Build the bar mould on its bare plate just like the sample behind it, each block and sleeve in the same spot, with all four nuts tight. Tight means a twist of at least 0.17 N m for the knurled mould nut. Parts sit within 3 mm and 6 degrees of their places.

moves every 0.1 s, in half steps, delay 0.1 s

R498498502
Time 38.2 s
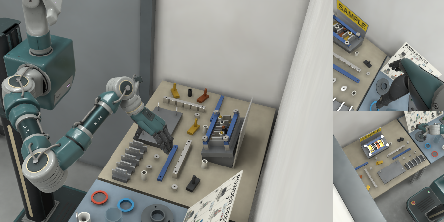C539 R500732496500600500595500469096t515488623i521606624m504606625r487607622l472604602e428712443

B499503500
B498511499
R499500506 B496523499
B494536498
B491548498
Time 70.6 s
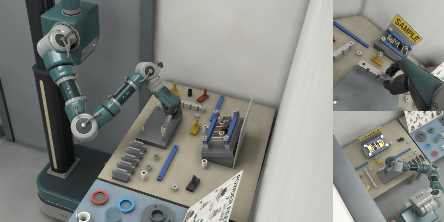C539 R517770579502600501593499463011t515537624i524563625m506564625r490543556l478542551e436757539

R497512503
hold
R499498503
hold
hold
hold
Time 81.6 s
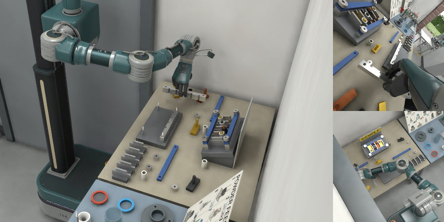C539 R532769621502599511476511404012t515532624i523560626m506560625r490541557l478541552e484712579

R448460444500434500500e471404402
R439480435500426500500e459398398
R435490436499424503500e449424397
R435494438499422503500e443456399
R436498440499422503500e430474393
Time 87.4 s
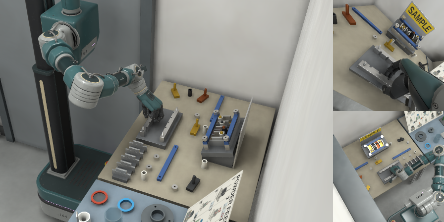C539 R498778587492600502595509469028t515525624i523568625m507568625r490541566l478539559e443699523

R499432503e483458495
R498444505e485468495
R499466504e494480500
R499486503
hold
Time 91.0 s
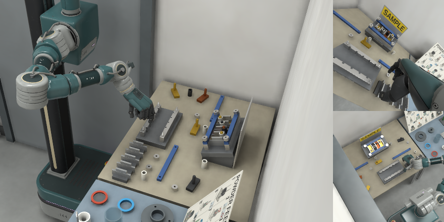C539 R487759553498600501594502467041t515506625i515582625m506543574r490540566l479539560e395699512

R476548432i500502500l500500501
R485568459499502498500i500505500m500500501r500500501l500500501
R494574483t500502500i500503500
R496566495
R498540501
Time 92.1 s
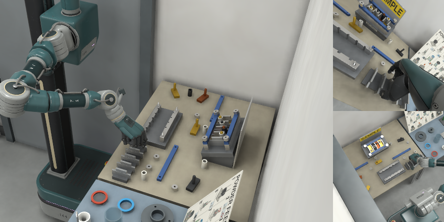C539 R483776540501600500594500466036t515512625i515582625m506544574r490540566l479539560e387705513

R499526503
R501524502499500498500
R499516503
hold
hold
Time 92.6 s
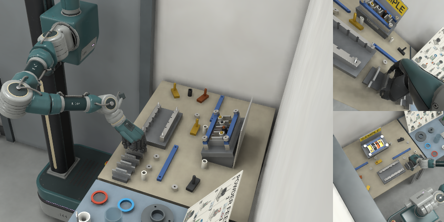C539 R483782540501600500594499466036t515512625i515582625m506544574r490540566l479539560e389706513

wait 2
Rt500504500i500495500
hold
Rt500505500i500495500
Rt500504500i500495500
Rt500504500i500495500
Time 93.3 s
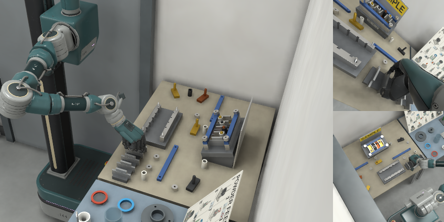C539 R483782540501600500594499466029t515516625i515577625m506544574r490540566l479539560e389706513

Rt500504500i499500500
Rt500505500
Rt500506499i500494499m500500499r500500499l500500499
Rt501511498i502485498m500500497r500500497l501500497
Rt501515496i503479496
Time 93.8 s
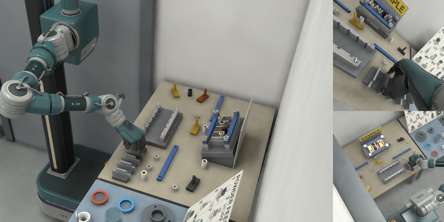C539 R483782540501600500594499466024t515520625i515575625m506543573r490540565l479539559e389706513

Ri502482496m500500497r500500497
Rt501519496i502482496m500500497r500500497l501500497
Rm500500497
Rm500500497r500500497
Rm500500497r500500497l500500498
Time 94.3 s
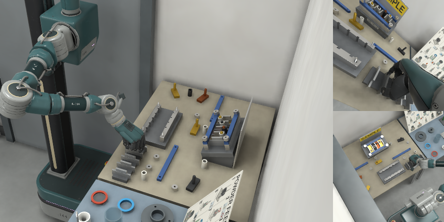C539 R483782540501600500594499466024t515519624i516573625m506544568r490540561l479539555e389706513

R499494503
R499476503m500500497r500501497l500500498
R501452502
R502432506
R507422514m500501498r499501499l500501499
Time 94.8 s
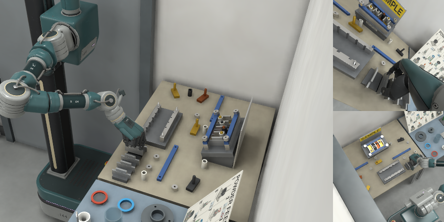C539 R483774540501600500594499466023t515519624i516573625m506544565r491541557l479539553e387705513

R520424533e523478498
R537436555e562466495
R553460577m500501499r500501499l500501499e598460495
R561484589e619464500
R560502591e627472510
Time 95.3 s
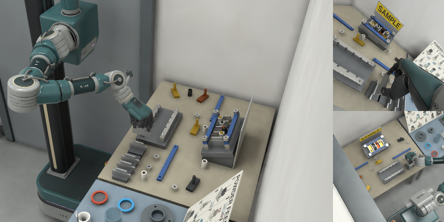C539 R494762556501600500594499467024t515520624i516573625m506545562r490542556l478541551e404697512

R556514586e621482517
R540530564e591500517
R524538538e555510510
R508528516
hold
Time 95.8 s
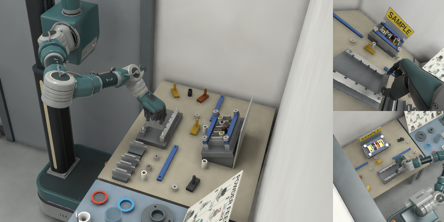C539 R502768567500600500594500466024t515520624i516573625m506545562r490542556l478541551e425696516

hold
hold
hold
R500506500
R500514500
R498518501500502500500
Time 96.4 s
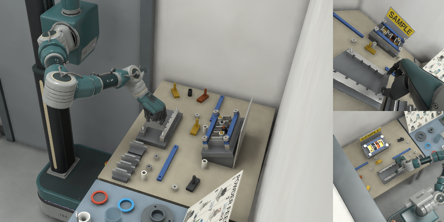C539 R502769567501600500594499466024t515520624i516573625m506545562r490542556l478541551e425697516

R499516503
hold
hold
R499498503
hold
hold
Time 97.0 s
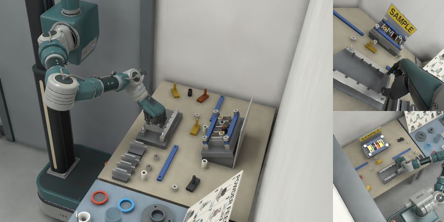C539 R502772567501600501594499466024t515520624i516573625m506545562r490542556l478541551e426698516

R501514502
R501526502
R500528500
R499518503t502518496r500501500l500501500
R499508503
hold
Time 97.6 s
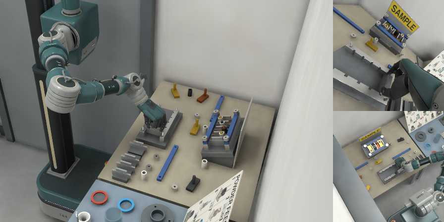C539 R502777567501600501594499466024t515519624i516573625m506545562r490542556l478542551e427701516

hold
R499500503498500501500t502514497i501487497
Rt500505499i500495499
Rt500499500i500501500
Rt500499500i500501500
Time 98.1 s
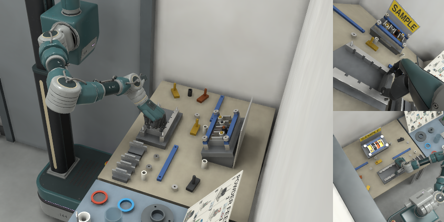C539 R502777567500600500594499466028t515517624i515575625m506545562r490543556l478542551e427701516

Rt500498500i500502500
Rt500498500i500502500
Rt500495500i500506500m500499502r500499501l500499501
Rm500499505r500498504l500500503
Rt500496500m500499506r500499504l500499504
Rt500496500m500500506r500499507l501498506
Rt500495500m500500506
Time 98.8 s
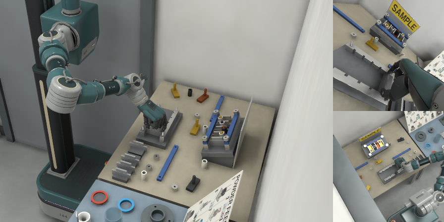C539 R502777567500600500594500466032t515515624i515581625m506544568r490541560l478541554e427701516

Rm500499505r500499505l500500502
Rm500499504r500500502l500500502
Rr500500502
Rt499500500
Rt500501500
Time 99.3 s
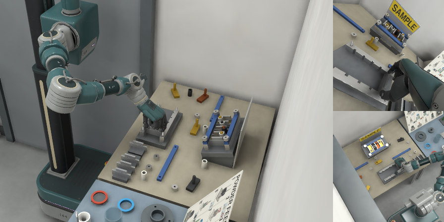C539 R502777567500600500594500466036t515511624i515581625m506543574r490540566l478540559e427701516

R497486499t499500500i500501500
R493464492e476478494
R479450469
R458454436t501501500
R439470405
R429486389502498499500
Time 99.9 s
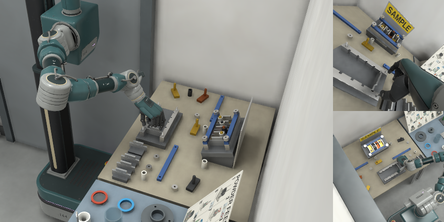C539 R497769558501600500594499466036t515511624i515582625m506543574r490540566l478540559e409699512

R428502388
R429514391
R444528414
R465544449
R484544478501498502500
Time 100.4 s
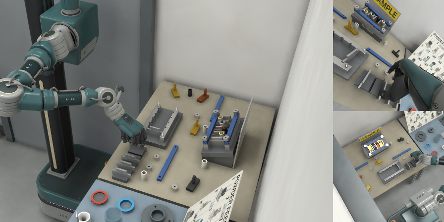C539 R480772532501600501594499467035t515512624i515582625m506543574r490540566l478540559e379706515

hold
hold
R499498503
hold
hold
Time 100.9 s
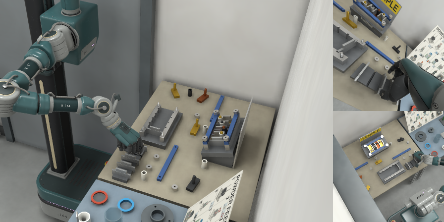C539 R479776531501600501595500467035t515512624i515582625m506543574r490540566l478540559e379706515

R499508503498502501500
R498516501497504499500
R498522501
R498522501
R499514503
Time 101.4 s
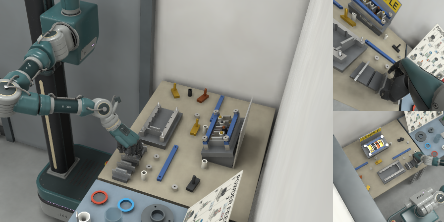C539 R479780530501600500594499466035t515512624i515582625m506543574r490540566l478540559e380707514

R499506503
hold
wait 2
Rt500505500i500495500
hold
R499498504i500495500
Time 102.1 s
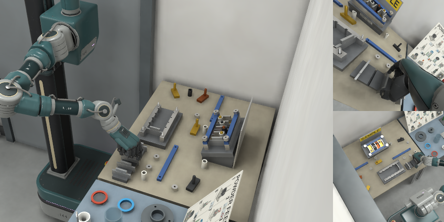C539 R479781530501600500594499466030t515515624i515578625m506543574r490540566l478540559e381707514

Rt500504500i500495500
Rt500504500i500495500
Ri499500500
Rt499500500i500499500
Rt500506499i501492499m500500499r500500499l501500499
Rt501513498i502485497m500500497r500500497l501500497
Rt501517497i502482496
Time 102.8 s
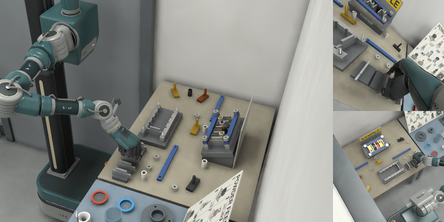C539 R479781530501600500594499466024t515519624i515573625m506543573r490540565l479540558e381707514

Rm500500497r500500497
Rt501518496i501483496m500500497r500500497l500500498
Rm500500497r500500497l501500498
Ri502483496m500500497r500500497l501501498
Rm500500497r500500497l500501498
R499496503
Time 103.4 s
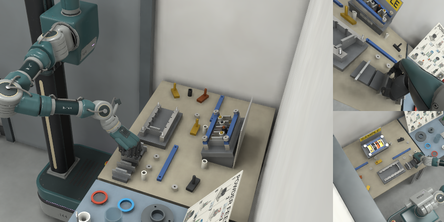C539 R479781530501600500594499466023t515520624i515573625m506543568r490540560l479540554e381707514

R499478503m500500497r500501497l500500498
R499456503
R501434504m500501498l500501498
R504424511
R514426529m500501498r499501499
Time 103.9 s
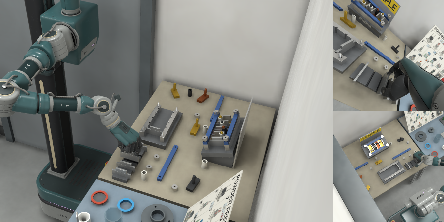C539 R479770531501600500594499466024t515520624i515573625m506544564r491541557l478541551e378706515

R526434548
R540456571
R547476585m500501500r500502499
R551494594e607468490
R552498598e618466498
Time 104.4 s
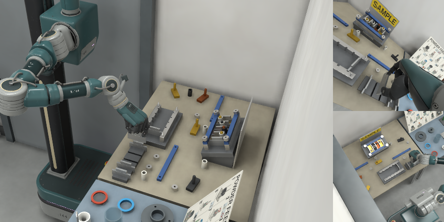C539 R488761545501600500594499466024t515520624i515573625m506545563r490543556l478542551e396701512

R554498598
R551500596
R549504591500498500500
R545514584
R530530561
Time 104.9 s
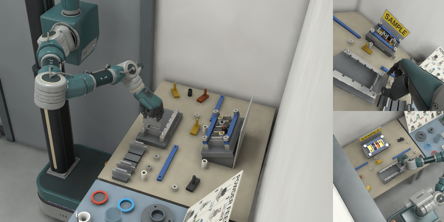C539 R501762568500600500594500467024t515520624i515573625m506545563r490543556l478542551e426696516

R518536538e550508516
R505526515e522508509
hold
hold
hold
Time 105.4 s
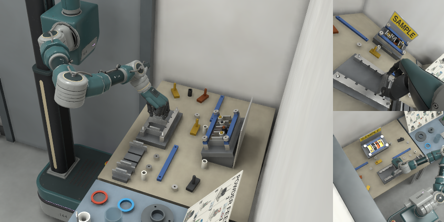C539 R504768575500600500594500467024t515520624i515573625m506545563r490543556l478542551e433698518

hold
R501506502503500501500
R501514502503502501500
R499518503503502501500t502517496
R499516503
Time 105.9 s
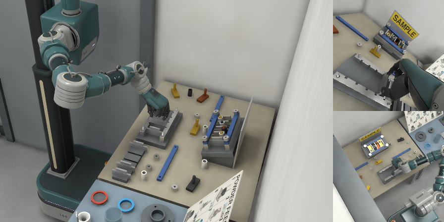C539 R505770575500600502594501466024t515520624i515573625m506545563r490543556l478542551e433699518

R499508503
hold
hold
hold
hold
R499514503
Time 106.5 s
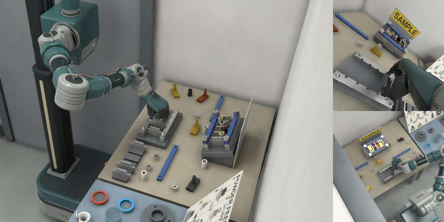C539 R505771575500600502594501466024t516520624i515573625m506545563r490543556l478542551e433700518

R499528503
R499530503
R501518502
R499508504
hold
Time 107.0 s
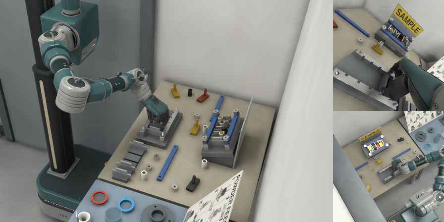C539 R505777575500600502594501466024t516520624i515573625m506545563r490543556l478542551e434703519

R499500503
hold
hold
hold
R499500503t501509499i501491499
Rt500501500i500500501
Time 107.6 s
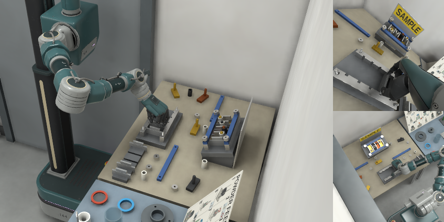C539 R505777575500600502594501466026t515518624i515574626m506545563r490543556l478542551e434703519

Rt500499500i500501500
Rt500499500i500501500
Rt500498500i500502499
Rt500497500i500502500
Rt500495500i500505500m500499504r500498504l500499503
Rt500496500m500498507
Rm500498507r500498507l501498506
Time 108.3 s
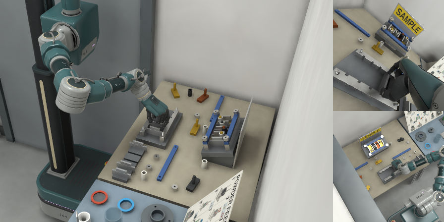C539 R505777575500600502594501466033t515513624i515579625m506544566r490542559l478541553e434703519

Rm500499507r500500504
Ri500501500r500500504l500500503
Rr500500502l500500502
Rm500501502r500500502l500500502
hold
Rm500500501r500499501
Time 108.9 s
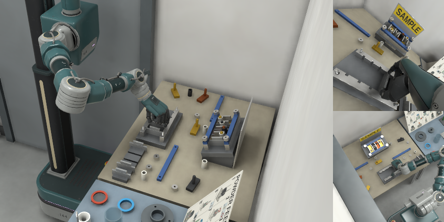C539 R505777575500600502594501466035t515512624i515581625m506544574r490541565l478539559e434703519

R499496503t500499500i500501500r500499501
R497478499e493482498
R492458488r500500501
R477452459
R460460429498500501500
R449474404
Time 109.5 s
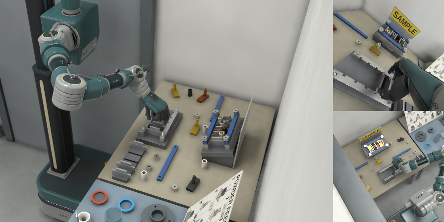C539 R501769567500600502594501466035t515512624i515581625m506543574r490540566l479539559e423699515

R443488393
R440498390498498501500
R440498390
R442498391
R443500393497500499500
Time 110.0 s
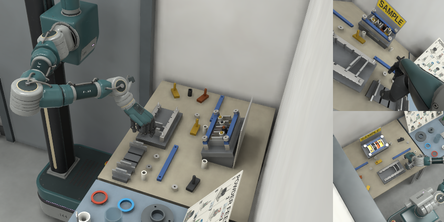C539 R486767540500600501594500467035t515512624i515581625m506543574r490540566l479539559e389704513

R445510399
R451524411
R468538439498498501500
R483544470
R494532494
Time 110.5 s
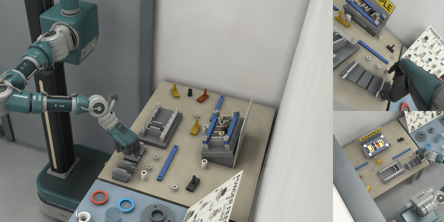C539 R477773521500600499595499468036t515512624i515581625m506543574r490540566l479539559e374707516

hold
R499500503
hold
hold
hold
R497510503500502500500
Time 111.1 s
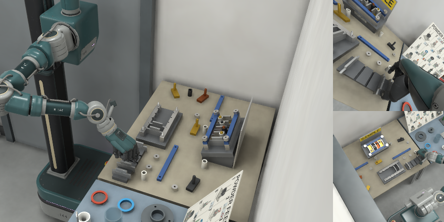C539 R476776520500600499595499468036t515512624i515581625m506543574r490540566l479539559e374707516

R497520503502504499500
R497526503
R499524503
R498516505
hold
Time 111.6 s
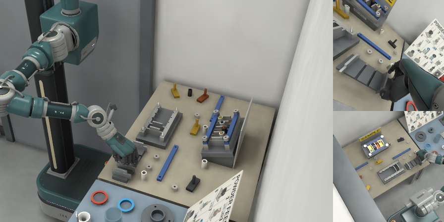C539 R476781521500600500594500466036t515512624i515581625m506543574r490540566l479539559e375707516

hold
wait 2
R501500502t500505500i500495500
hold
Rt500505500i500495500
Rt500504500i500495500
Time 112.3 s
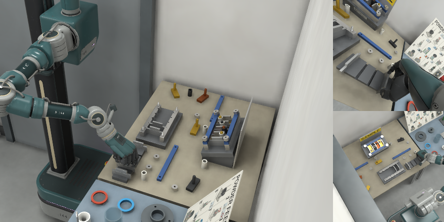C539 R476781521501600500594500466030t515516624i515577625m506543574r490540566l479539559e375707516

Rt500504500i500495500
Ri500495500
Rt500499500i501498500
Rt500506499i501492499m500500499r500500499
Rt501513498i502486497m500500497r500500497l500500497
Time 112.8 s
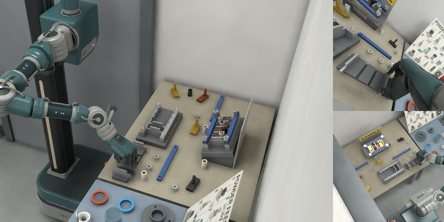C539 R476781521501600500594500466026t515518624i515574626m506543574r490540566l479539559e375707516

Rt501518497i502483496l501500497
Rm500500497r500500497
Rt501519496i501483496m500500497r500500497l501501498
Rm500500497l500500498
Ri502483496m500500497r500500497l500500498
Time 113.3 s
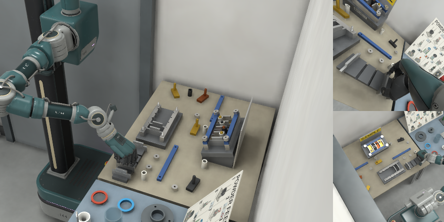C539 R476781521500600500594500466024t515519624i515572625m506543569r490540561l479540555e375707516

Rt502518496m500500497r500500497l500500498
R499494503
R499474503m500500497r500501497l500501498
R499450504
R503430508
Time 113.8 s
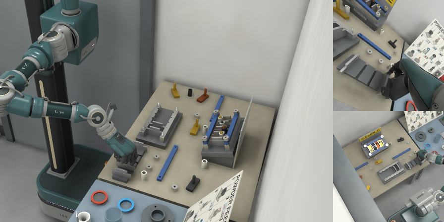C539 R476777521501600500594499466023t516519624i515573625m506543565r490541557l479541552e374707516

R507422514t501517497m500501498r499501499l500501499
R519424536
R530438561
R542464587t501518496m500501499r500501499
R548484600
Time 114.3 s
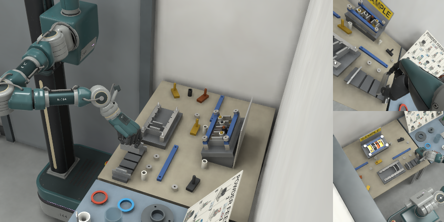C539 R483761534500600500594500466024t516519624i515572625m506545563r490542556l478542551e380705515

R551496607
R552498609e613460489
R551500607e622454497
R552496605e625458506
R551500607e632478519
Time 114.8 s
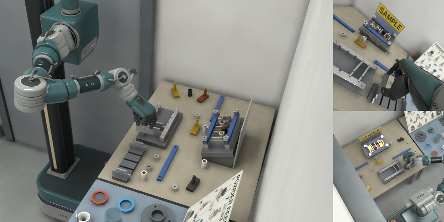C539 R495762557500600500594500466024t516519624i515573625m506545562r490542556l478542551e409697513

R551500607e631482528
R548506604e626488538
R542514595e613498543
R531526570e582510534
R519536542e550520522
